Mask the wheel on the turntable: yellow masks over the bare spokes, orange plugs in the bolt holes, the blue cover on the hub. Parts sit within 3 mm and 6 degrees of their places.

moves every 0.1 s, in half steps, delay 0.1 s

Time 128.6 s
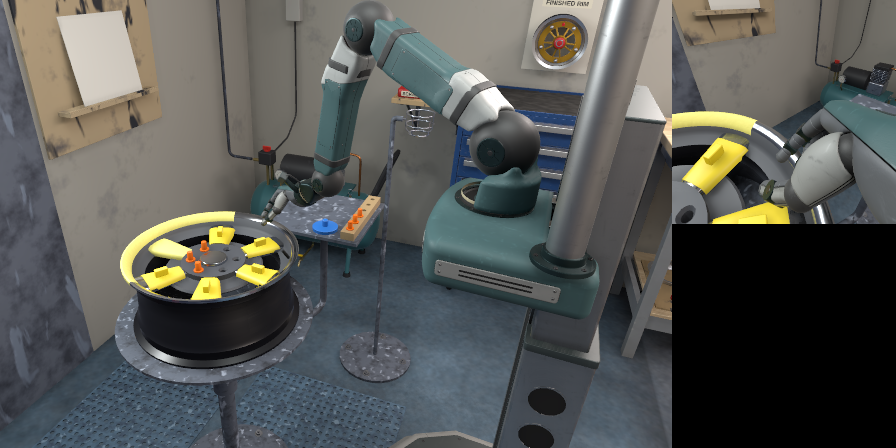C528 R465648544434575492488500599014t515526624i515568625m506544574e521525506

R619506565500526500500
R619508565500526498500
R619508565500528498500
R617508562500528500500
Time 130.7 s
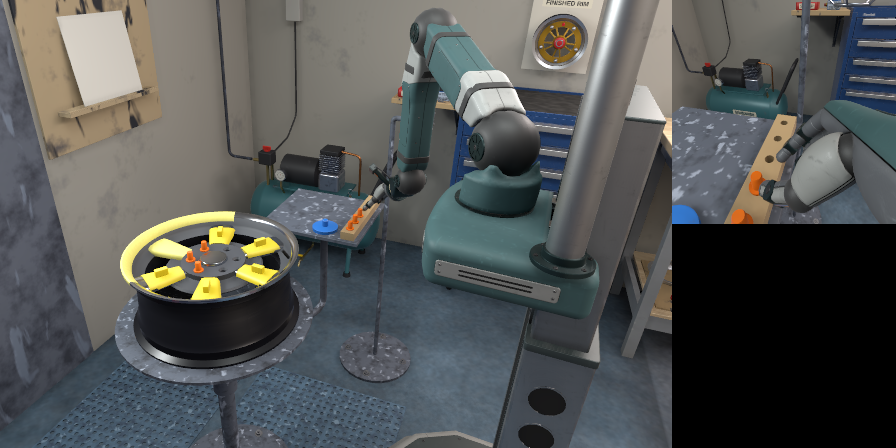C528 R526659583439575525539500592014t515526624i515568625m506543574e553534531

R479528510
R487516505500498500500
hold
hold
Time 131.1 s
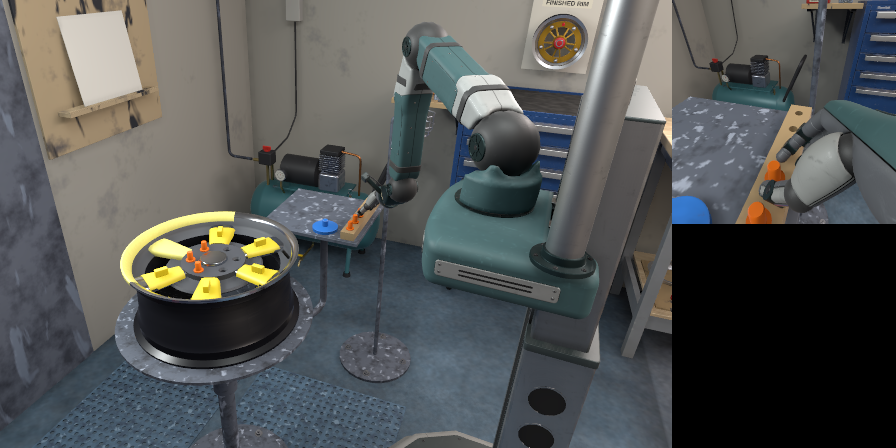C528 R523662585439575524537500593014t515526624i515568625m506543574e551538533

hold
Rt500505500i500496500
hold
Ri500495500
Rt499504500i500495500
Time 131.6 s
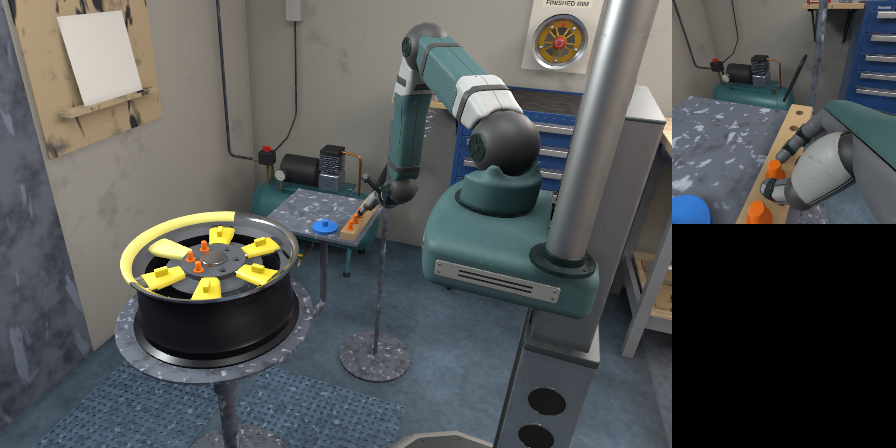C528 R523662585439575524537500593009t516530624i515565625m506543574e551538533

Rt499504500i500495500
Rt500504500i501495500
Rt500504500i501495500
Rt500502499i500497499
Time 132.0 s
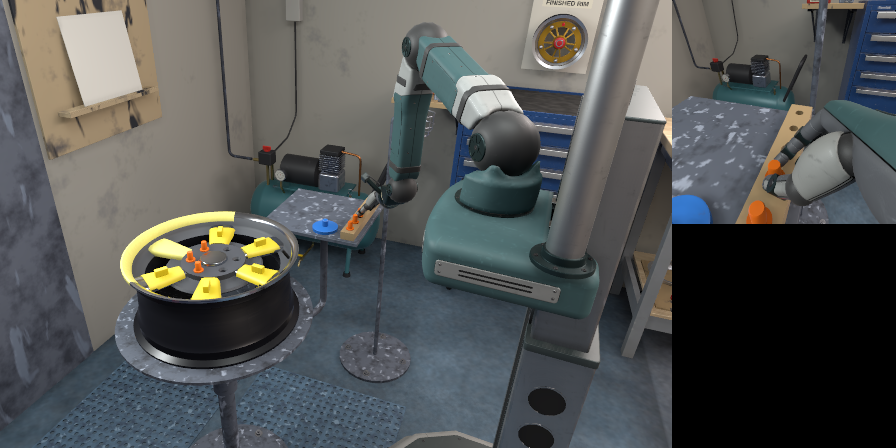C528 R523662585439575524537500593003t515534625i516560626m506544574e551538532

Rt501507497i501493497m500500498
Rt501512496i501489496m500500497
R500490500t501513496i502488496
R500470500m500500497
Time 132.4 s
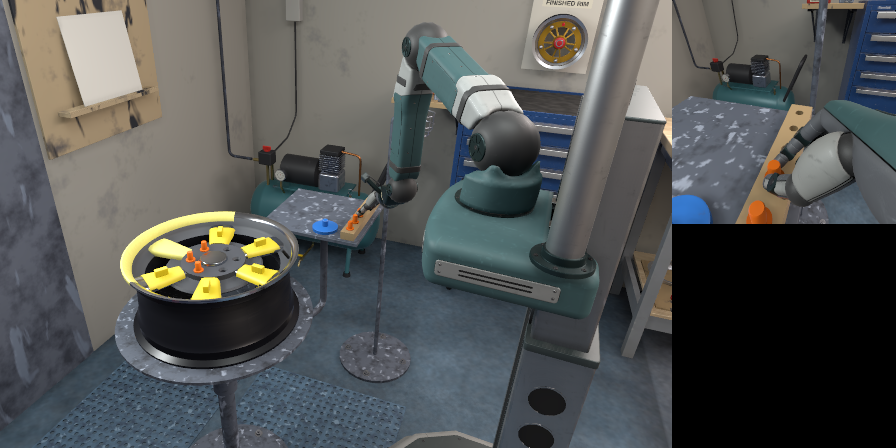C528 R523662584439576524537500593001t515535624i516558625m506544572e551537532

R491450491500498500500m500500497
R477440475500494500500m500500497
R455442454500488500500m500500497
R433452434500482500500
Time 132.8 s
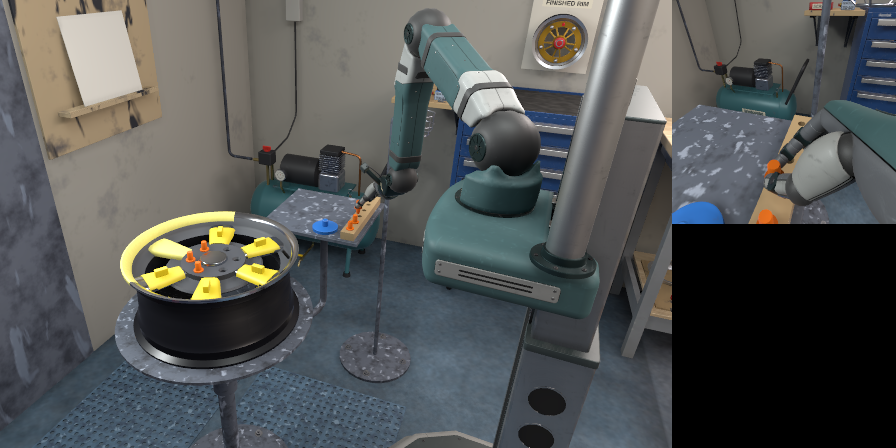C528 R518650579438575521533500594001t515535624i516558625m506544569e549526526

R419462420500476500500m500500497
R414470411500474500500
R412478409500472500500m500500497
R410484407500472500500
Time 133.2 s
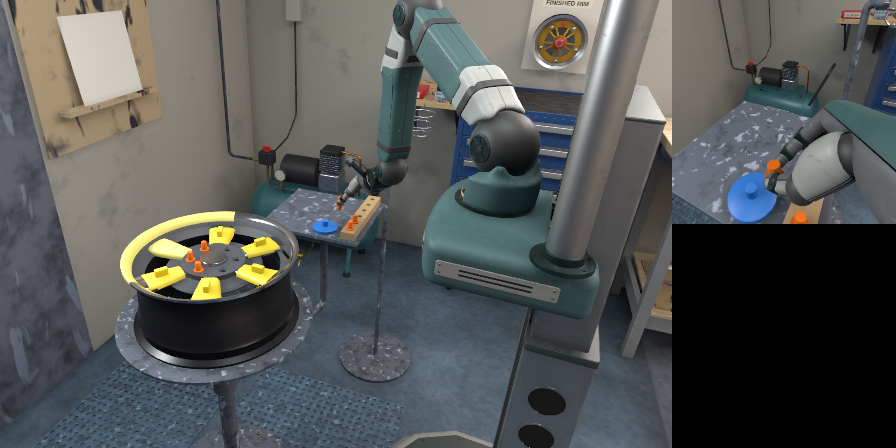C528 R504644564436576512518500598001t515535624i516558625m506544566e540519517

R408488408500472502500t502512496m500500497
R406492406500472502500
R406496406500470500500
R408498407500470500500
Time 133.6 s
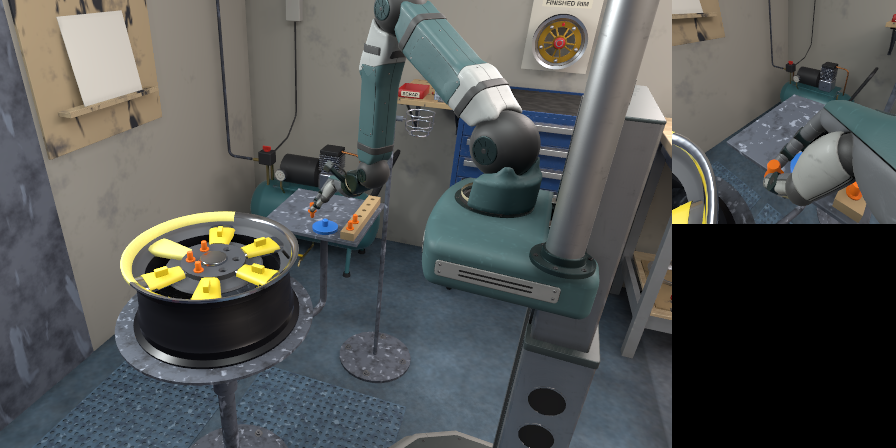C528 R483642542435576497495500600001t515535624i516558625m506544563e529517507

R408502407500470502500
R407506404498472502500
R408510407498472500500
R412514409500472500500
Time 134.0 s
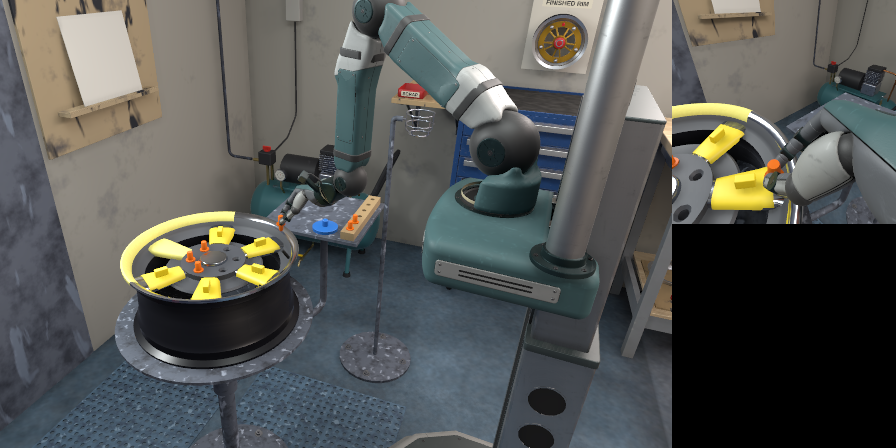C528 R464643522437576483475500597001t515535624i516558625m506544563e519518496

R419520416500476500500
R432522427500480500500
R446520443500484500500
R461516459500490502500
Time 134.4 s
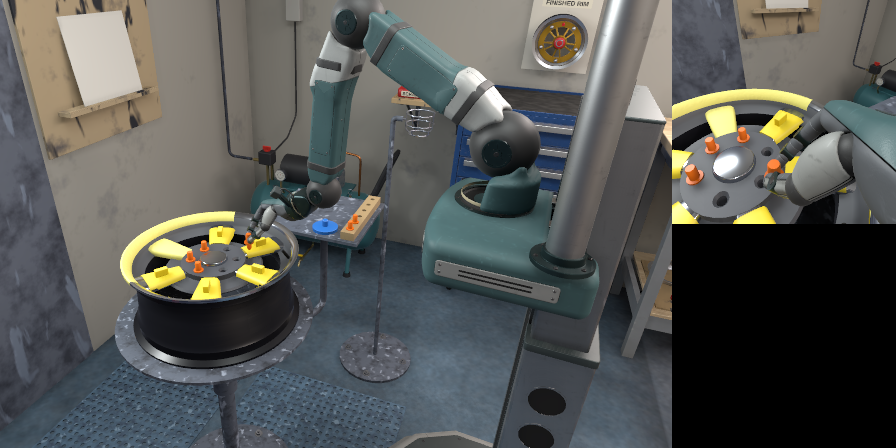C528 R450647507440576474460500592001t515535624i516558625m506544563e511523488

R477512475500494502500
R489506489
hold
hold
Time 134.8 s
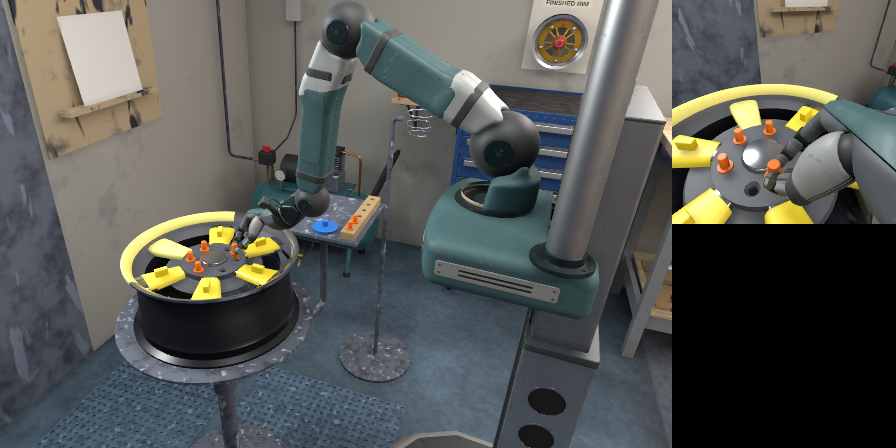C528 R447649504440575472457500590001t515535624i516558625m506544563e509525487

hold
R485504492500498498500
R472508485498494498500
R466516482500494498500
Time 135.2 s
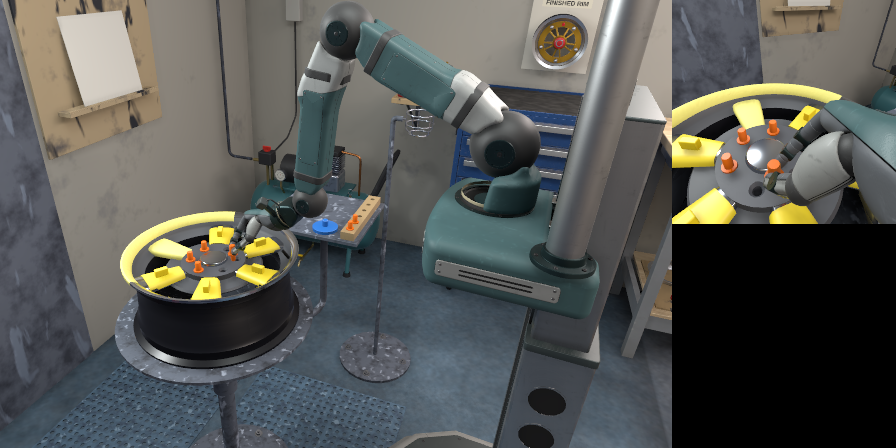C528 R443650502442576470455501589001t515535624i516558625m506544563e508526485

R470522484500494498500
R481526492
R494528497
R500528500
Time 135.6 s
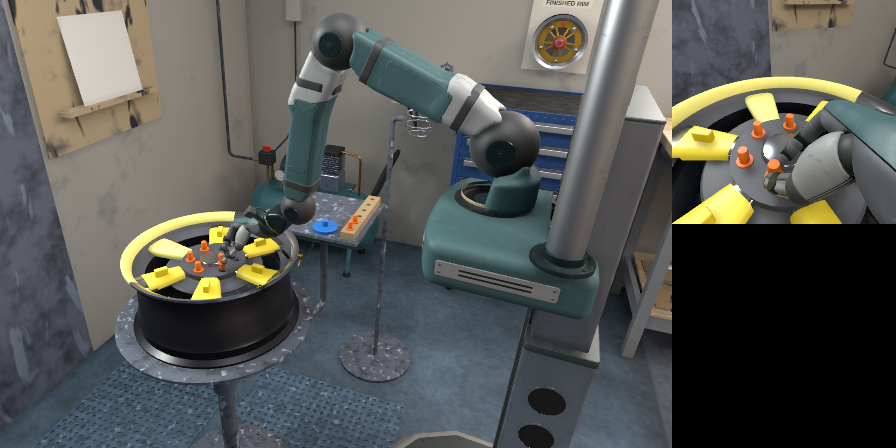C528 R440656500443576469453501588001t515535624i516558625m506544563e505531485

R500524500
R500514500
hold
R502500500
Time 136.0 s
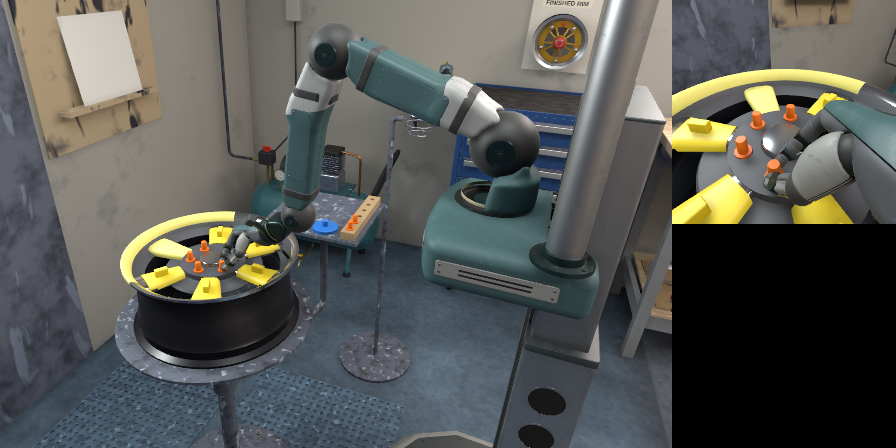C528 R440658500443576469453501588001t515535624i516558625m506544563e503534485

hold
Rt501509497i502491497m500501500
Rt500503499i500497499m500501500
R500500500t500499500i500501500m500499500
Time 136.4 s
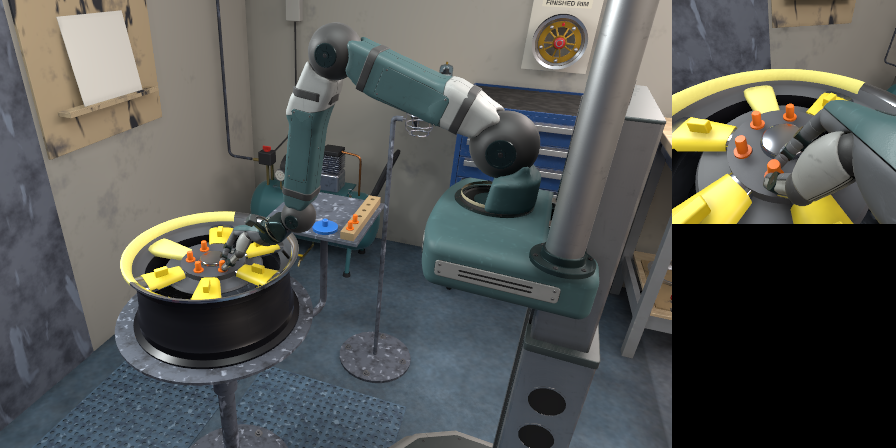C528 R440658500443576469453501588002t515534624i516559625m506545563e503534485

Rt500497500i499503500m500499500
Rt500495500i499505500
Rt500493500i499508500m500501504
Ri500506500m500500504
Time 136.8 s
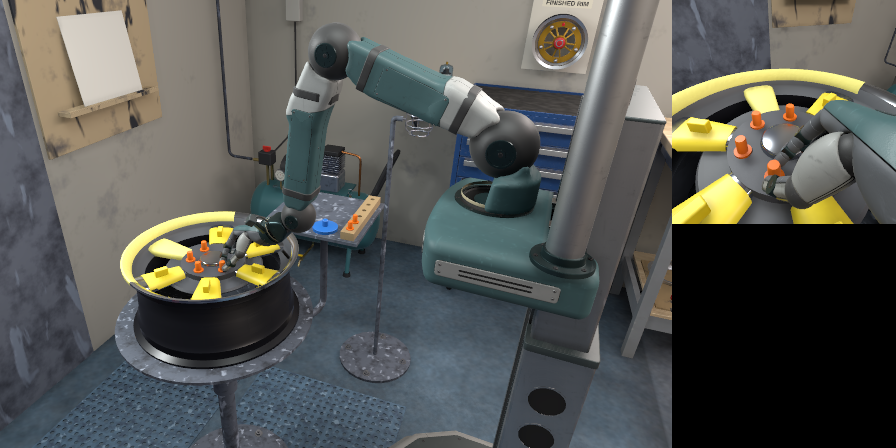C528 R440658500443576469453501588011t515528624i515566625m506544565e503534485

Ri500503500m500499508
R502496500m500500505
R506482503m500501504
R513466510500502500500m500500502
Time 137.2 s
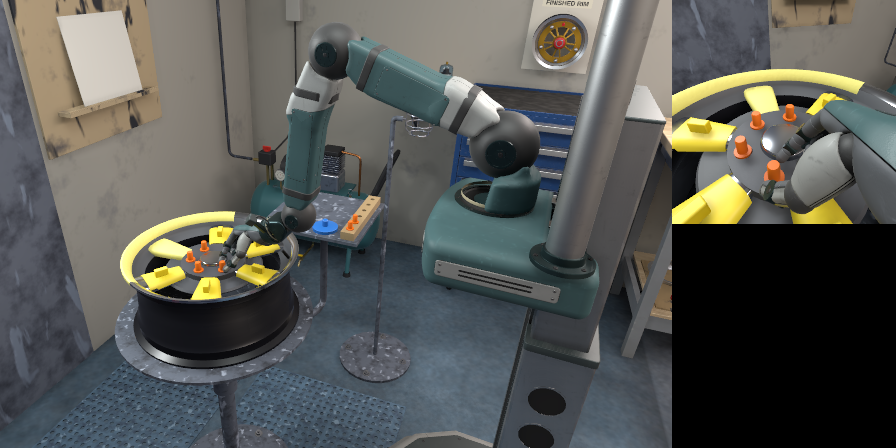C528 R440657500443576469453501588014t515526624i515567625m507544571e504533485

R533458524500508500500m500499503
R556460541500512500500m500500503
R574472557500518500500
R586482569500522500500
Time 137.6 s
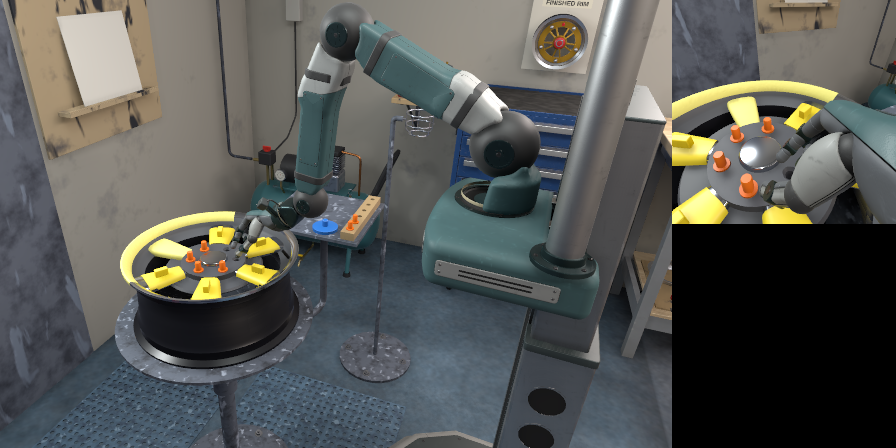C528 R453649510440576475463501593014t515526624i515567625m507544574e510524489

R594490574500524500500
R598496576500526500500
R599502578500526500500
R599504578502528500500
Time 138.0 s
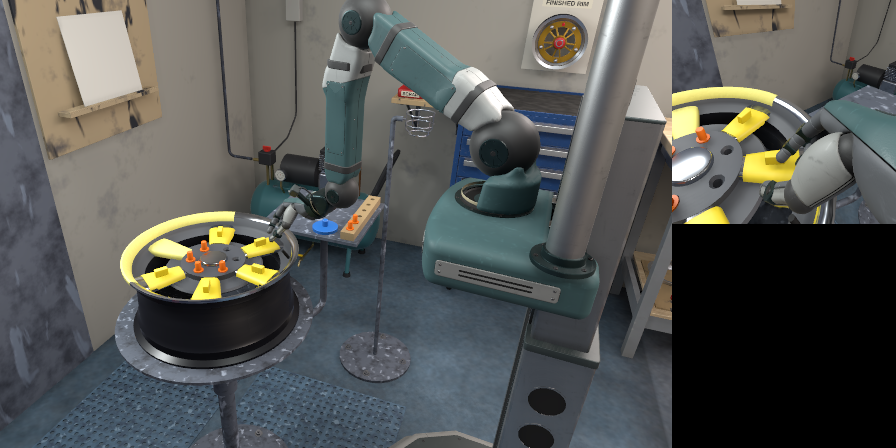C528 R471648524437576485479501598014t515526624i515567625m507544574e519522500

R599504578502528500500
R597506578500530500500
R597508578500530500500
R599508578500530498500
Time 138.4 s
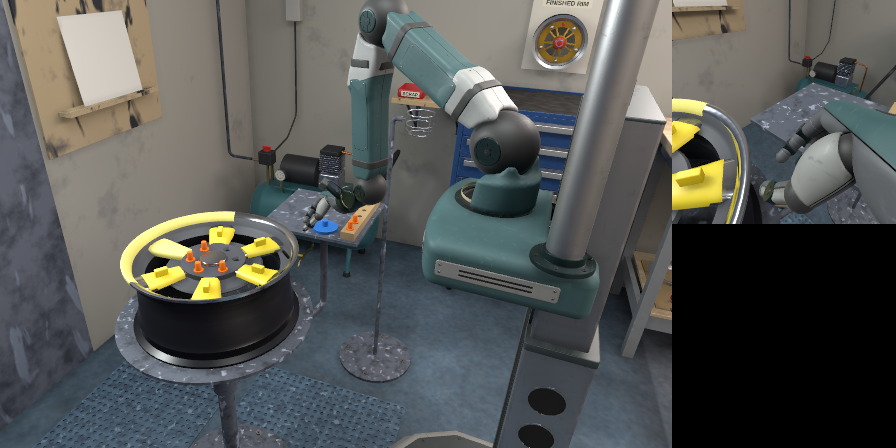C528 R491649541435576499500501600014t515526624i515567625m507544574e528523512

R599508580500530498500
R599508580500530500500
R598508576502530500500
R594506574502528500500
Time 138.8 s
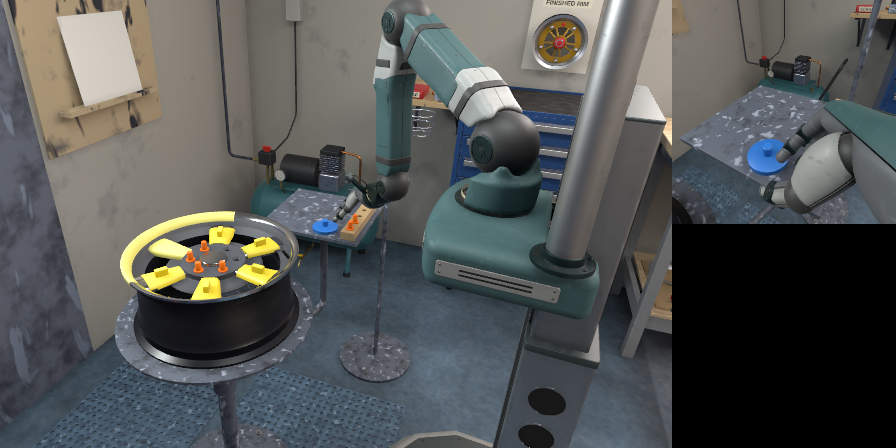C528 R511651557436576513521501598014t515526624i515567625m507544574e541525522

R583504564500524498500
R570504555500520498500
R554502541500514498500
R537500529500510500500
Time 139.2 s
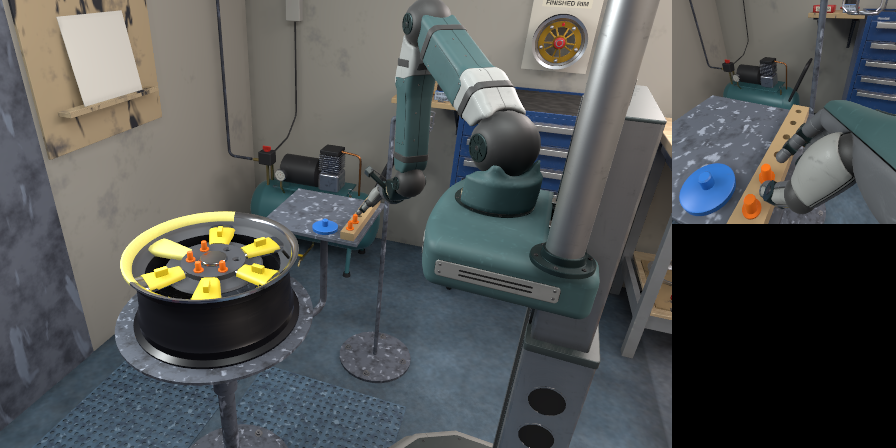C528 R526651569439576522535500594014t515526624i515567625m507544574e551525527

R520498517
R509500505
hold
R502500500500500500500
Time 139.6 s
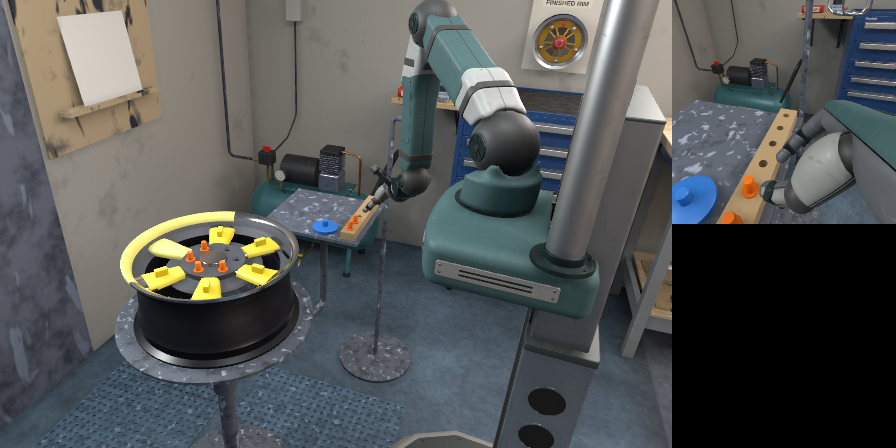C528 R528651571440576524537500593014t515526624i515567625m507544574e553525527

hold
R500500500
R494508501500498500500
R481522506500496500500
R473534511500494500500
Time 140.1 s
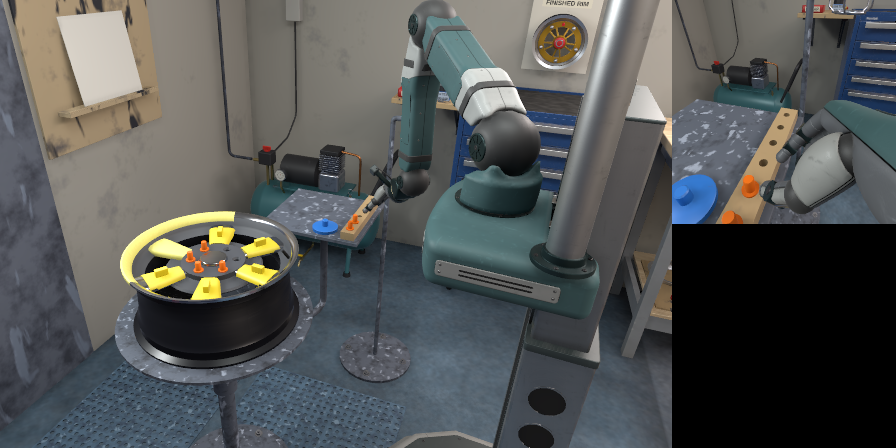C528 R526654572439576523536500593014t515526624i515567625m507544574e552527528

R468540512500494500500
R471538511500494500500
R475530509
R483520506500498500500
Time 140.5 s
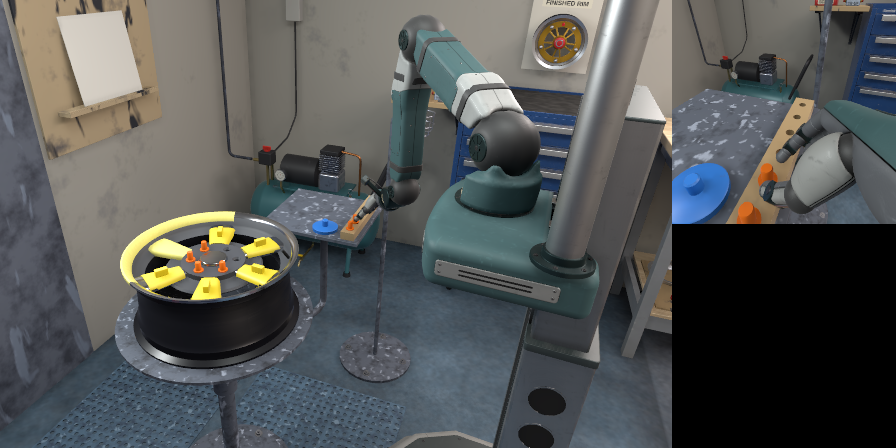C528 R520662574439576521532500595014t515526624i515567625m507544574e548535530

R492510503
hold
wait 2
Rt500504500i500495500
hold
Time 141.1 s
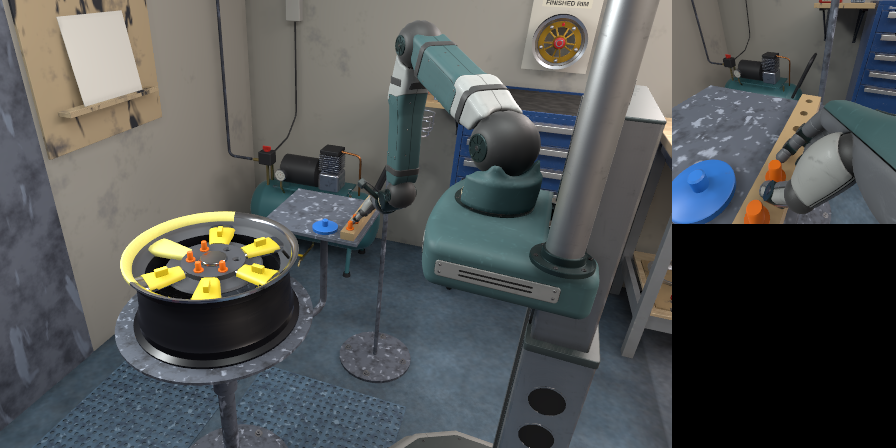C528 R519662574438576520532501595014t515526624i515567625m507544574e547536531

Ri500495500
Rt500503500i500495500
Rt500503500i501495500
Rt500503500i501495500
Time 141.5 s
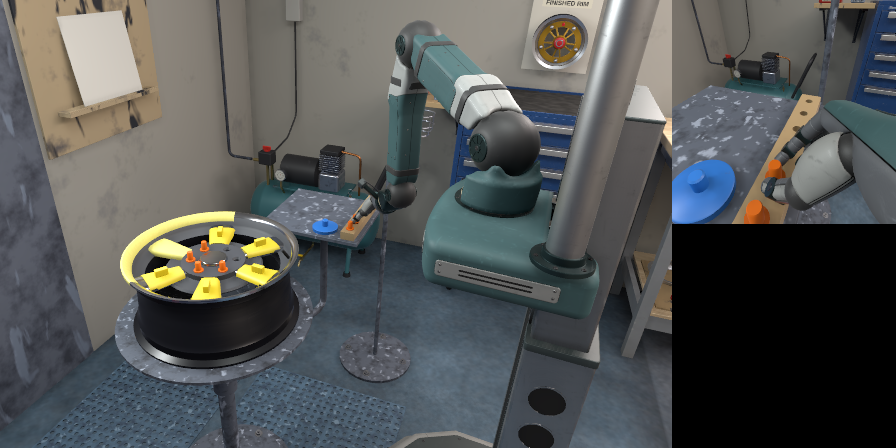C528 R519662574438576520532501595007t515531624i515561626m507544574e547536531

Rt500503500i501494500
Rt500499500i500499499
Rt500504499i500494498m500500499
Rt501509497i502490496m500500497
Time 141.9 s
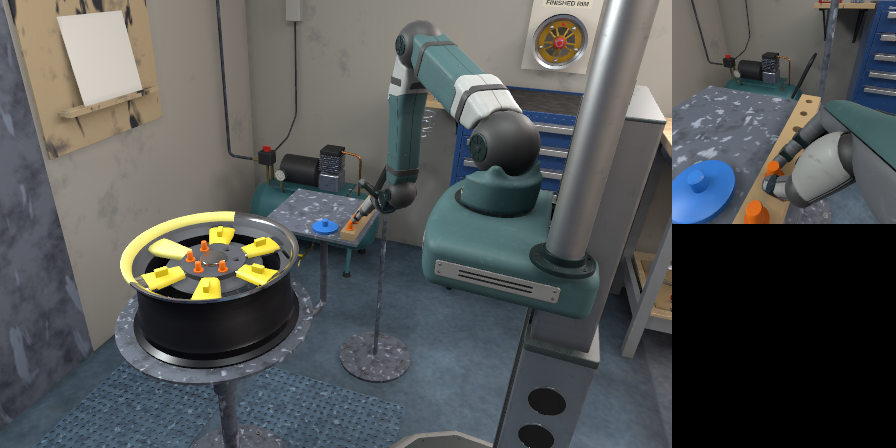C528 R519662574438576520532500595004t515532624i516558625m507544574e547536531

Rt501513496i502487495
Rm500500497
R500488498m500500497
R500466498t501510497i501490497m500500497
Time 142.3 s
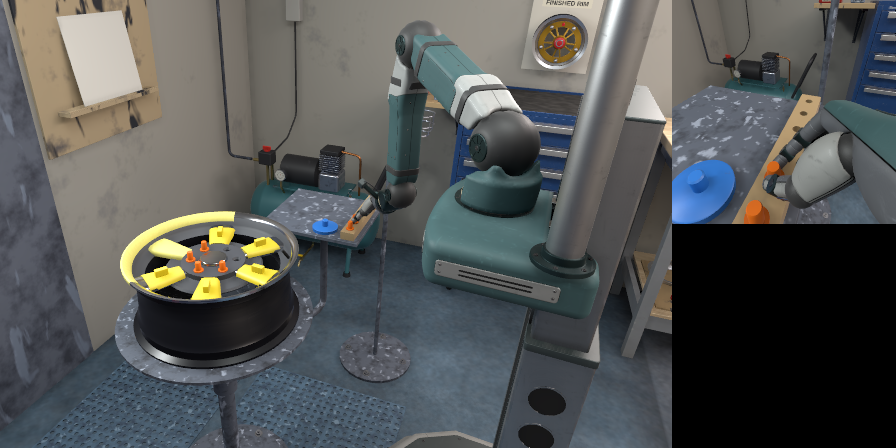C528 R519662574438576520532501595002t515533624i516557625m507544571e547536530

R491444493500498500500t501506498i501494498m500500497
R474430483500492500500t501505499i501495499m500500497
R445428467502486500500m500500497
R417438452500478500500m500500497
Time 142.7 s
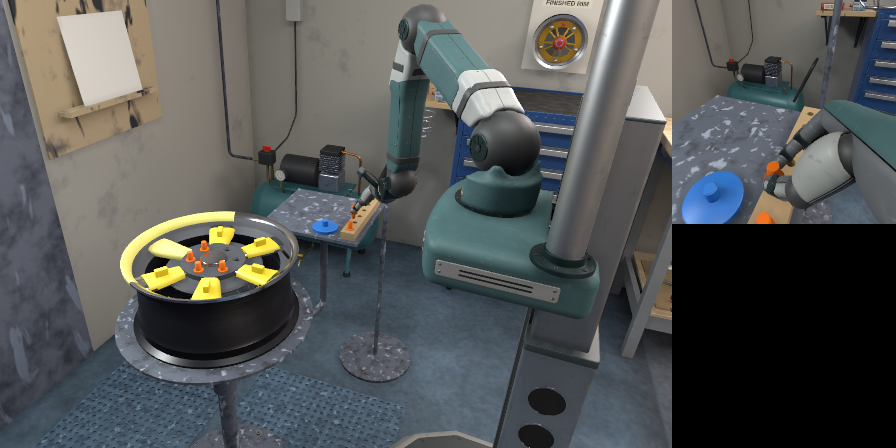C528 R514648571438576518527500596003t515532624i516557626m507544567e546523523

R396454439500474500500t501507499i501493498
R387470430500472500500t501508498i501492497m500500498
R384480428500470500500t501509497i501491496
R382488427500470500500t501511497i501490496m500501498
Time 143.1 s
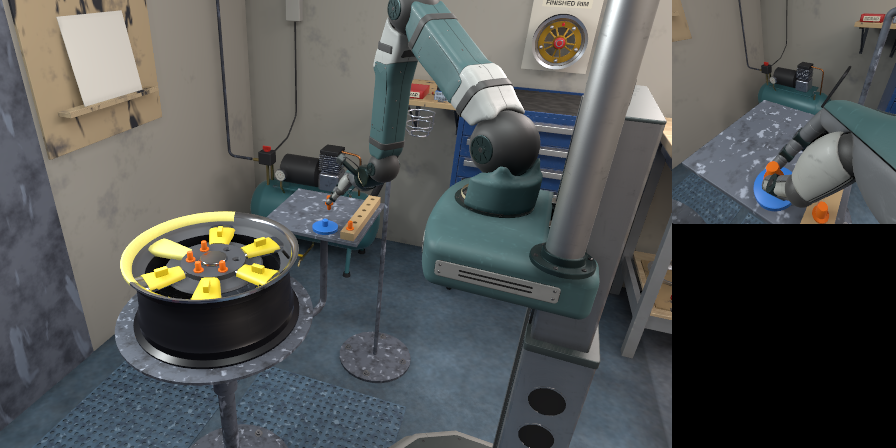C528 R495641558436576506510500600003t515533624i516557625m507544564e536516512

R382496427500470502500t501512496i502489496
R382506426500472502500i502488496
R384512428500472500500
R386518428500474500500
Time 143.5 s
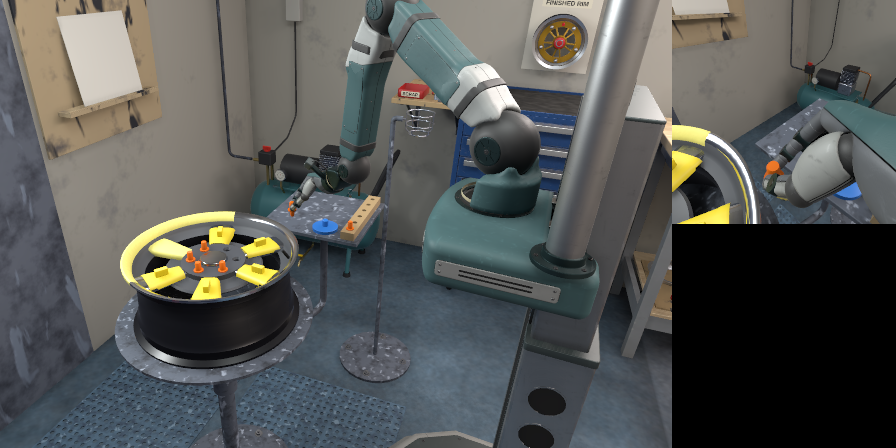C528 R468641542436576491486500599003t515533624i516557625m507545563e524518503

R393524433500476500500
R408528443500480500500
R429526455500486500500
R450522466500490502500
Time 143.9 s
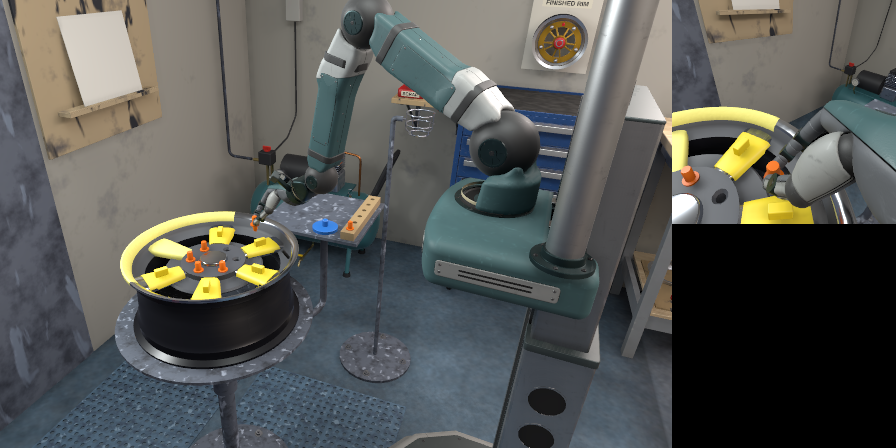C528 R450646530438576483473500596003t515533624i516557625m507545563e515525497

R470516478500494502500
R487508490t501508498i501492497
Rt501504499i501495498
Rm500499501
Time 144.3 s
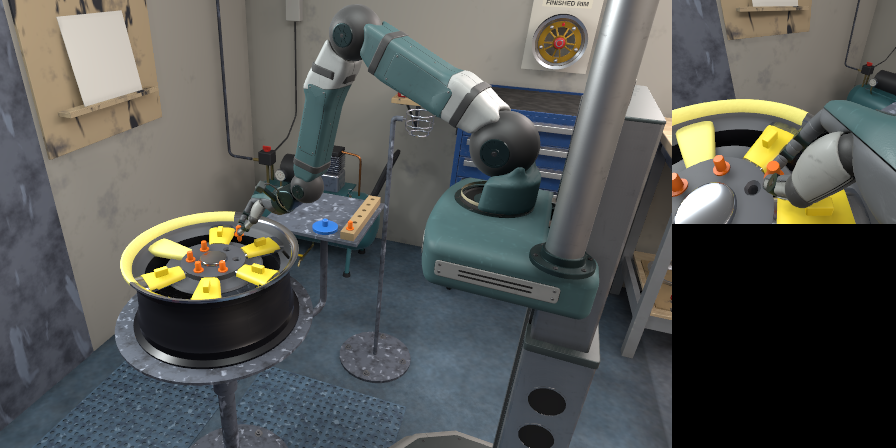C528 R445649527438576480469500595003t515533624i516557625m507545563e512527496

Rm500499502
R490502499i501495499
R476504495500496500500
R467512490500496500500
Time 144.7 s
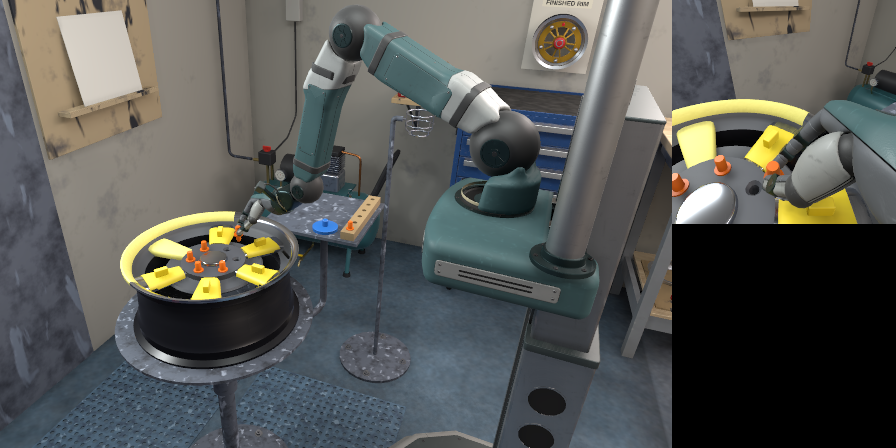C528 R443649526438576480469500595003t516533624i516558625m507544565e511528496

R465520490500496500500
R473526493
R486528496500498500500
R498528500
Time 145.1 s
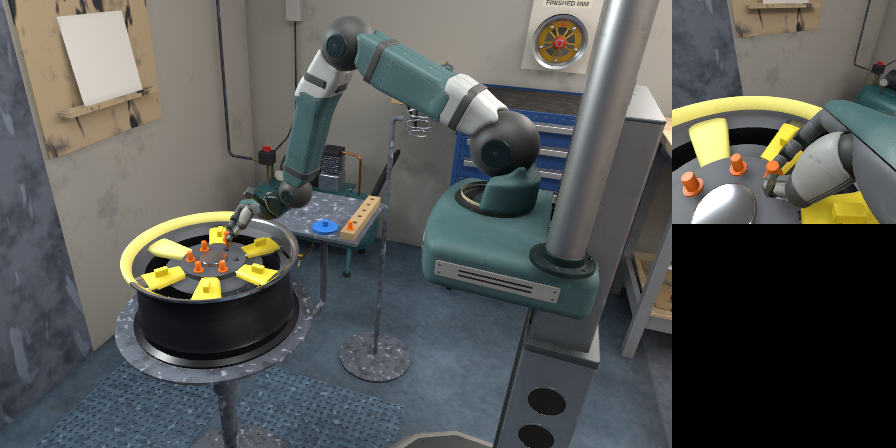C528 R437654524439576478466500594003t516533624i516557626m507544565e508534495

R502526500
R502520500
hold
hold
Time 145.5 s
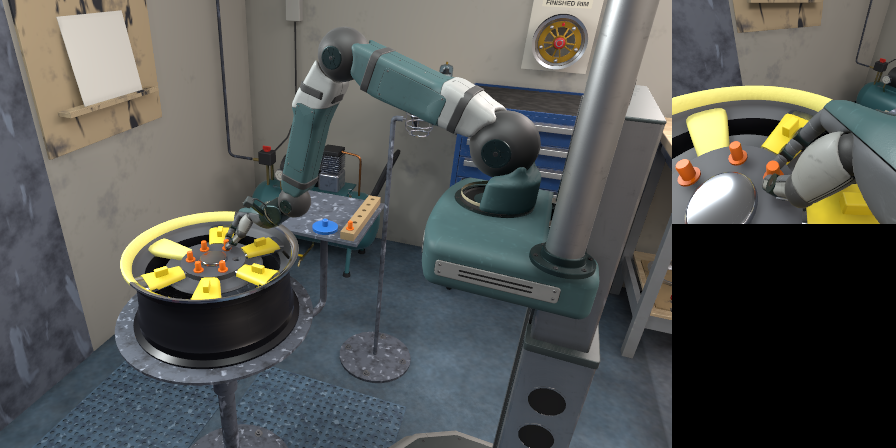C528 R437658524439576478466500594003t516533624i516557626m507544565e507538496

hold
hold
Rt500504499i500496499
Rt500501500i500499500
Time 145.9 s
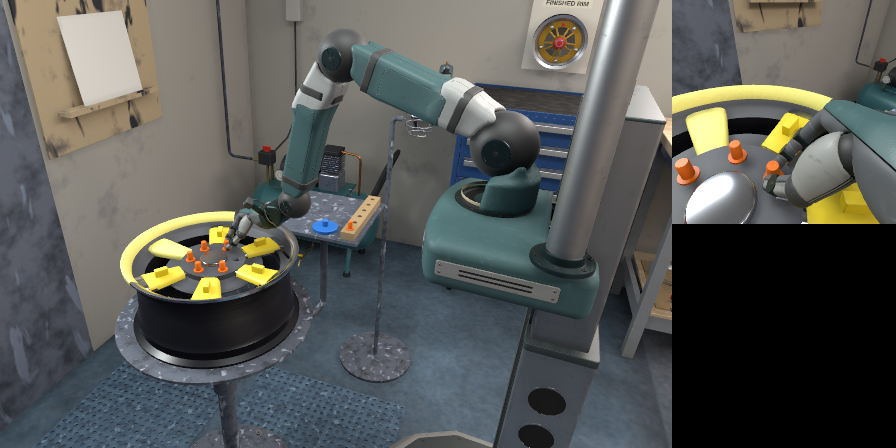C528 R437658524439576478466500594003t516533624i516558626m507544565e507538496

Rt500499500i500501500
Rt500497500i500503500
Rt500495500i500505500
Rt500492500i499509499m500499503
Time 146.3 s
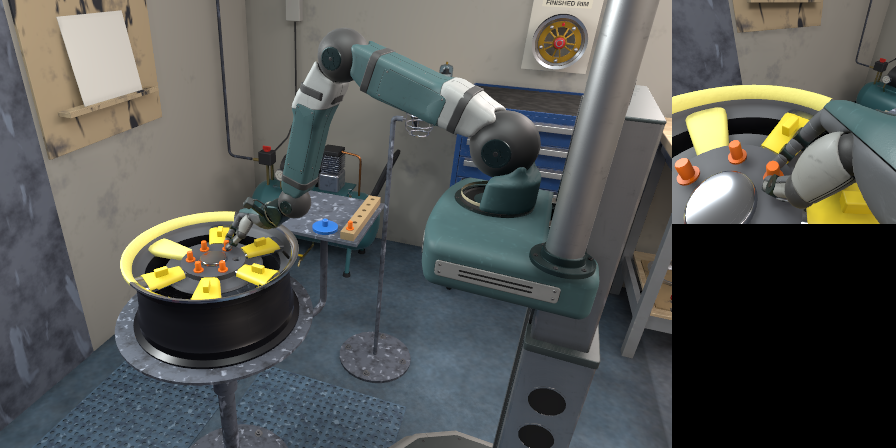C528 R437658524439576478466500594006t515531624i516560626m507544565e507537496

Rt500497500m500498504
Rt500499500i499504500m500498505
R500496500m500498504
R506480503500502500500m500500502
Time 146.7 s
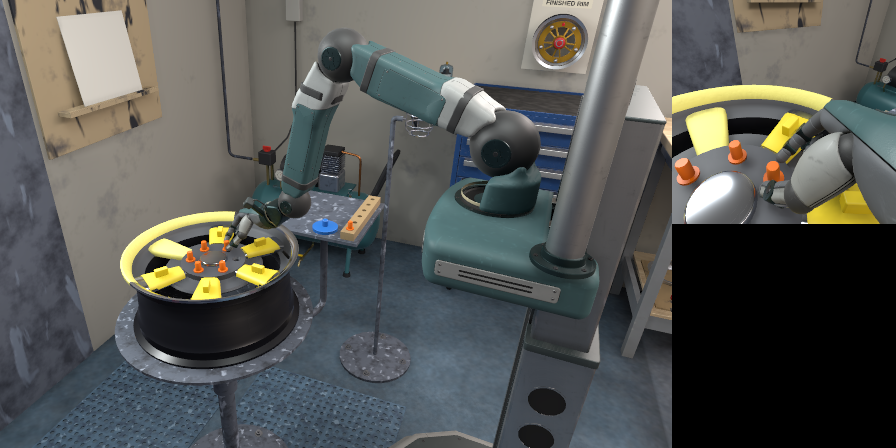C528 R437658524439576478466500594014t515526624i515568625m507542569e507537496

R519462506500504500500m499500502
R544456517500508500500
R571460529500512500500m500500502
R596472540500516500500m500501502
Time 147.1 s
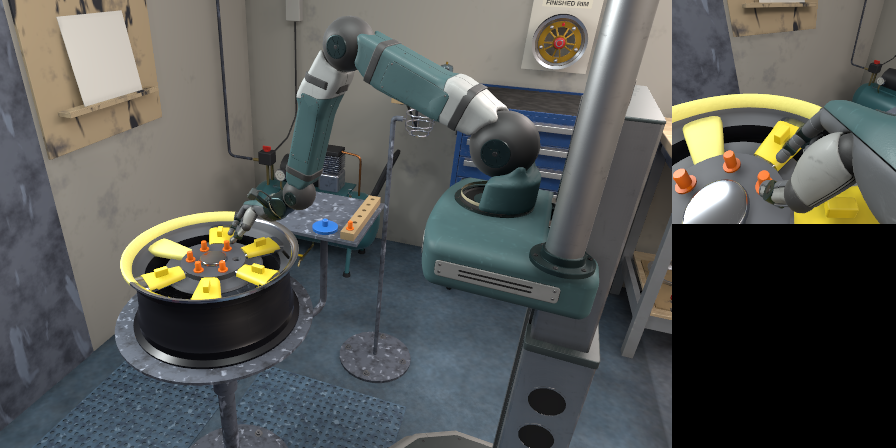C528 R444651527438576480470500595013t515526624i515567626m506542571e512528497

R613484546500520500500
R621494549500522498500
R623500551500524498500m500501501
R623506553500526500500m500501501
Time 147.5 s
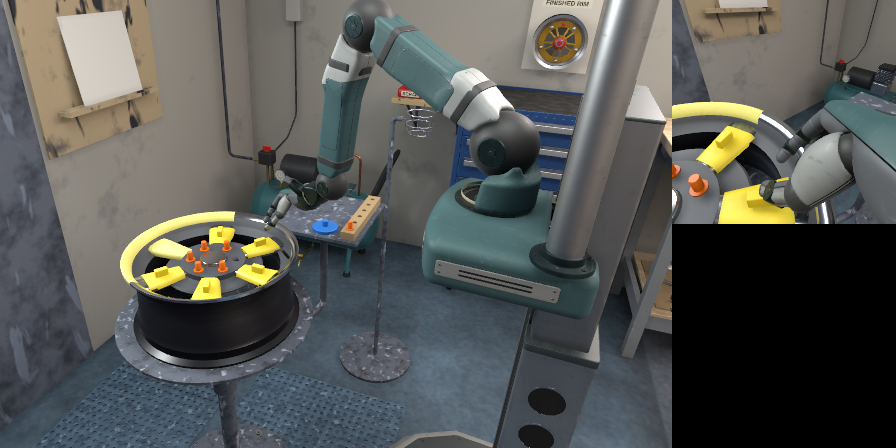C528 R467648537436576490484500599014t515526624i515567626m506543573e522523505

R623508551500528500500
R625510551500528498500
R625512551500528498500
R623512551500530498500
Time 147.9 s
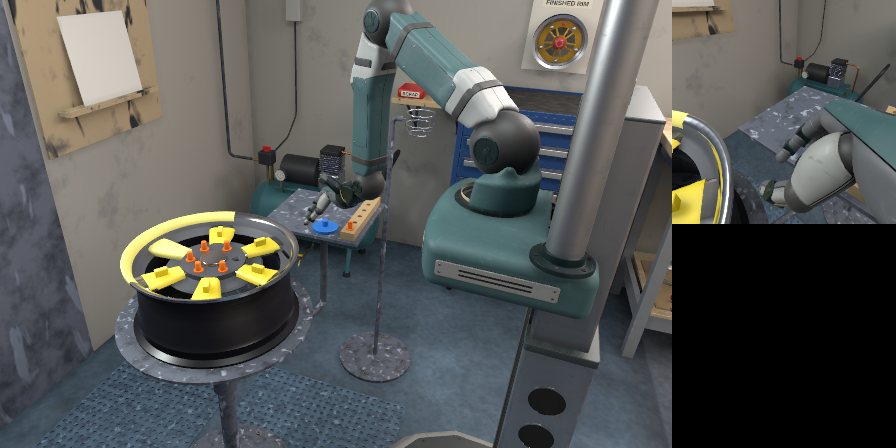C528 R493649548435576502504500600014t515526624i515567626m506543574e533524516

R619510550500530498500
R607508545500528498500
R590506537500524500500
R569502530500518500500
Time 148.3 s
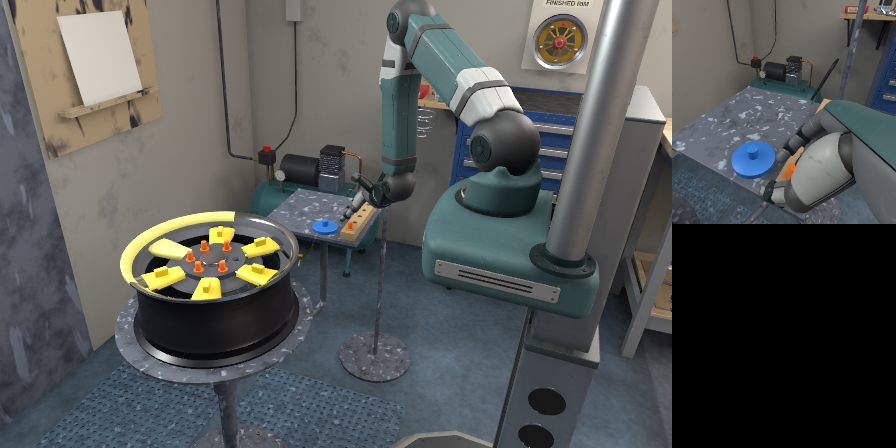C528 R516651557437576515524500597014t515526624i515567626m506543574e545525524

R550502522500512498500
R529500511500506498500
hold
hold
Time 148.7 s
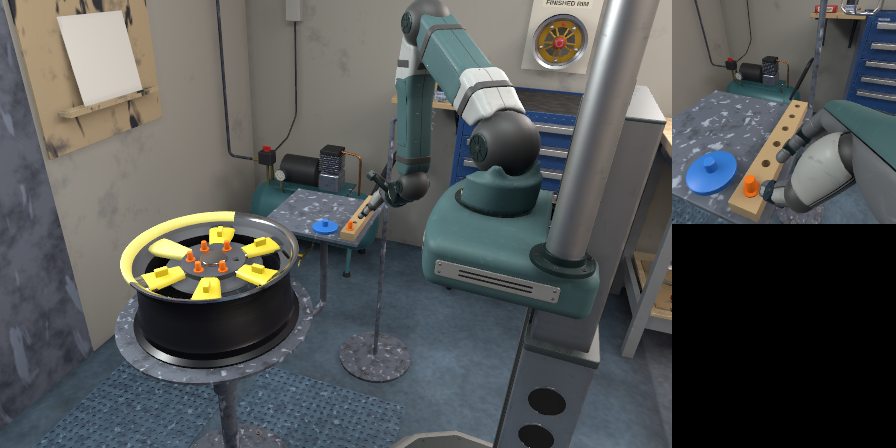C528 R525651561439577520531500595014t515526624i515567626m506543574e549525526

hold
R489516505500498500500
R477530507500496500500
R469538510500494500500
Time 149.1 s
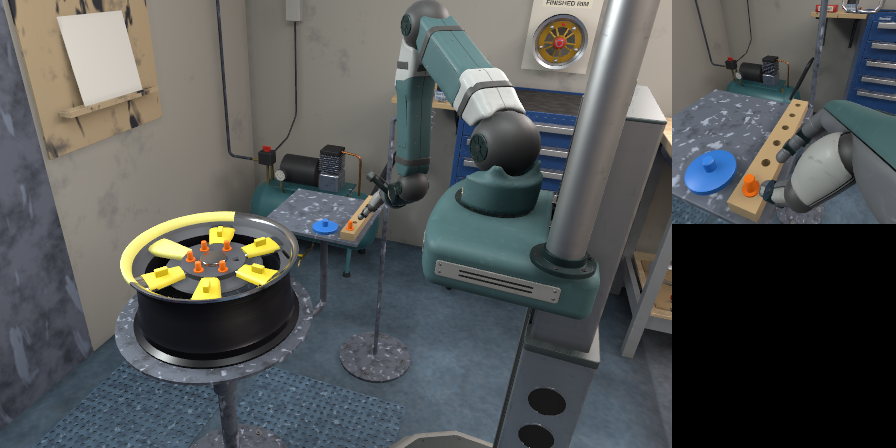C528 R523654562439577519530500595014t515526624i515567626m506543574e547528527

R467540508500494500500
R473536507500494500500
R477528505
R487514505
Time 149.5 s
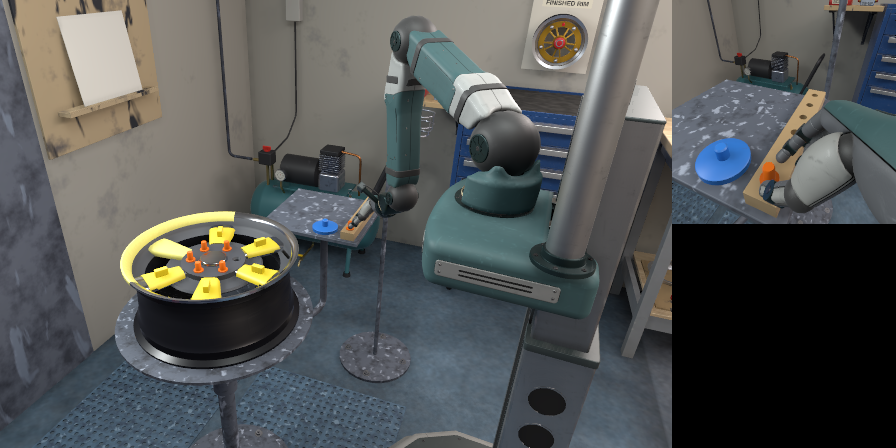C528 R516662564438577516526500597014t515526624i515567626m506543574e543535528

R496504502
hold
R500500500500500500500
Rt500504500i501493500
hold
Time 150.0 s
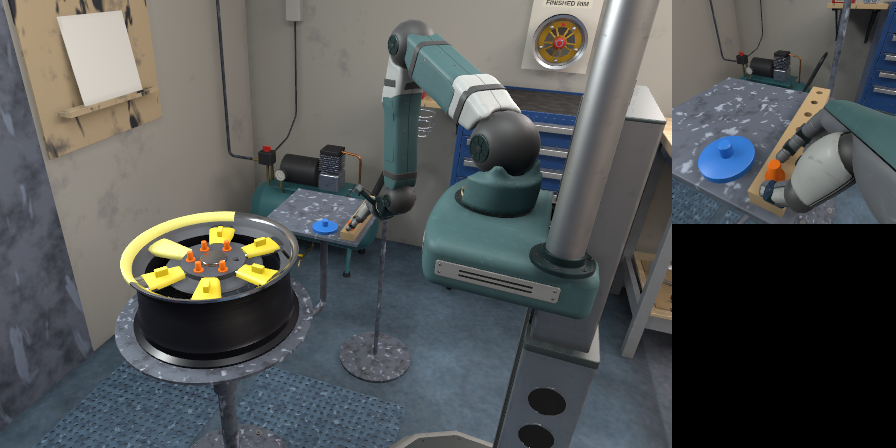C528 R516662564438577516526500597011t515528624i516564626m506543574e543536529

Rt500504500i501493499
Rt499504500i500493499
Rt500503500i500494500
Rt500504500i500498500
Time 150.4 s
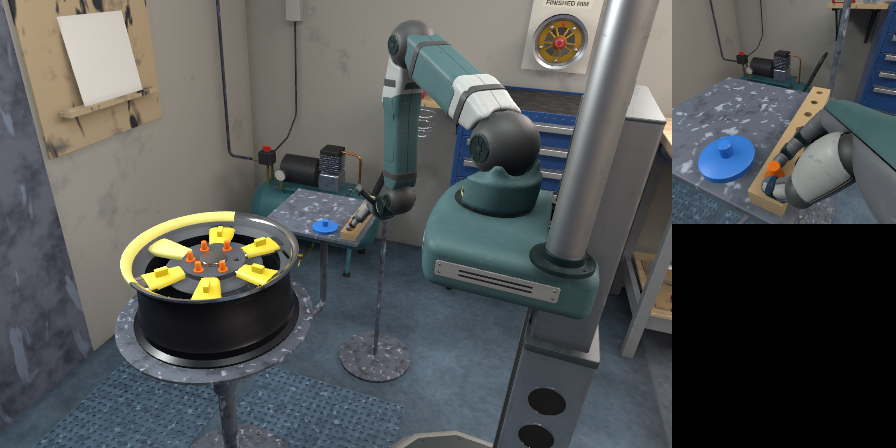C528 R516662564438577516526500597004t515532624i516558626m506543574e543536529

Rt500501499i500498499
Rt500506498i501493497m500500499
Rt501510497i502488496m500500497
Rt501512496i502488495
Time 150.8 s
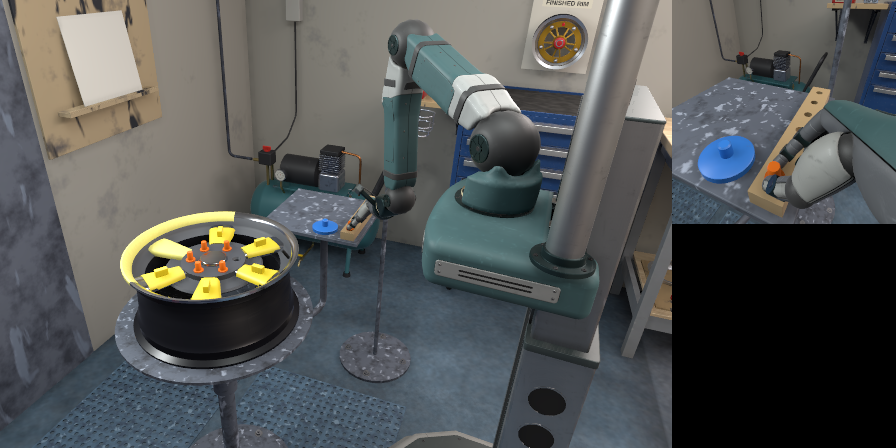C528 R516662564438577516526500597002t515533624i516557625m506544572e543536529

R500496500i502488496m500500497
R500480500t501512497m500500497
R498460498m500500497
R489440491500496500500m500500497
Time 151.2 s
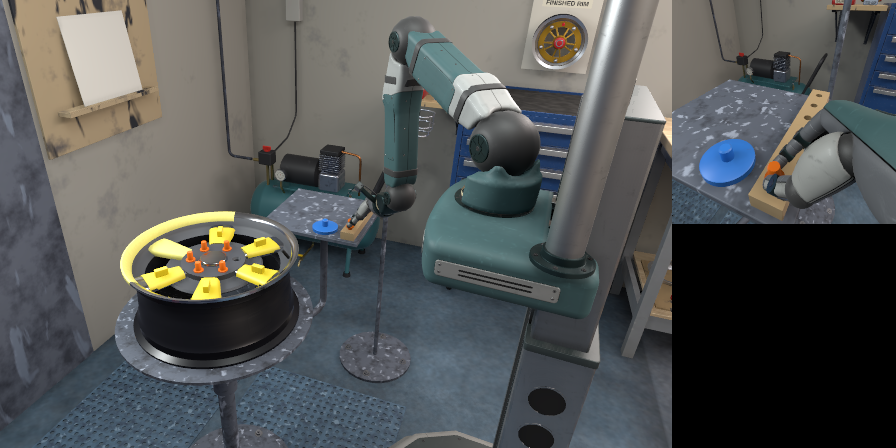C528 R516658564438577516526500597002t515533624i516557625m506544569e543532527

R472428481500492500500
R446432461500484500500m500500497
R424442443500478500500
R407458433500474500500
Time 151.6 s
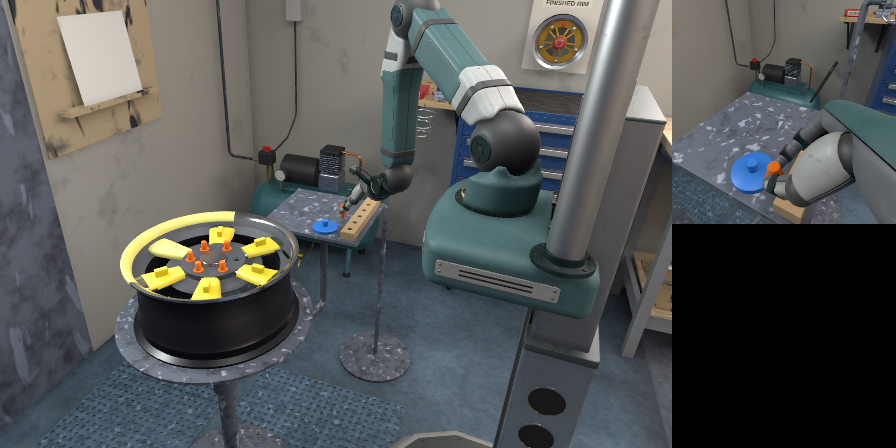C528 R506644556437577510516500599002t515533624i516557625m507544566e540518517

R402472428500472500500m500500497
R398484425500470500500
R396494423500470500500
R394500423500472502500m500501499
